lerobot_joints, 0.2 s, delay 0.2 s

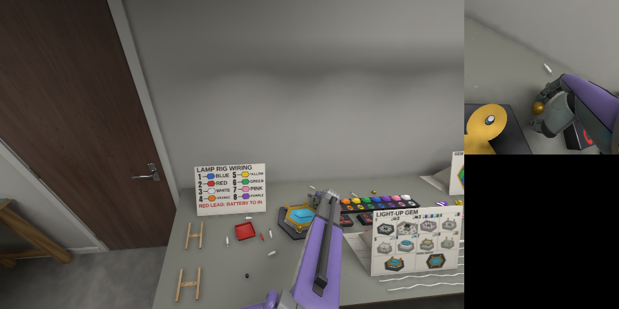R joints 48 78 134 11 -41 -17, 548 -506 876, 1 -1 -100, 80 -60 1, 38, tips 15 21 122, 24 74 123, 6 74 123, -8 31 78, -18 32 70. Torso joints 706. Base. Camera 42 151 1703, 80 -17 -57, -21 -98 0
{"j1.pos": 48.5, "j2.pos": 77.8, "j3.pos": 134.4, "j4.pos": 10.6, "j5.pos": -41.3, "j6.pos": -17.3, "grip.pos": 41, "thumb_x.pos": 15.1, "thumb_y.pos": 20.9, "thumb_z.pos": 121.7, "index_x.pos": 23.6, "index_y.pos": 73.9, "index_z.pos": 122.9, "middle_x.pos": 6.3, "middle_y.pos": 74.3, "middle_z.pos": 122.8, "ring_x.pos": -8.5, "ring_y.pos": 31.4, "ring_z.pos": 78.3, "little_x.pos": -18.0, "little_y.pos": 32.0, "little_z.pos": 70.1, "t1.pos": 705.9, "forward.pos": 0.0, "left.pos": 0.0, "turn_left.pos": 0.0}

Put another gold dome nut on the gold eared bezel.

{"j1.pos": 48.5, "j2.pos": 77.7, "j3.pos": 134.7, "j4.pos": 10.6, "j5.pos": -41.2, "j6.pos": -17.4, "grip.pos": 26, "thumb_x.pos": 15.1, "thumb_y.pos": 29.6, "thumb_z.pos": 121.7, "index_x.pos": 23.6, "index_y.pos": 66.1, "index_z.pos": 122.9, "middle_x.pos": 6.3, "middle_y.pos": 65.5, "middle_z.pos": 122.9, "ring_x.pos": -9.4, "ring_y.pos": 31.7, "ring_z.pos": 77.7, "little_x.pos": -17.4, "little_y.pos": 32.2, "little_z.pos": 70.4, "t1.pos": 705.9, "forward.pos": -0.1, "left.pos": 0.1, "turn_left.pos": 0.0}
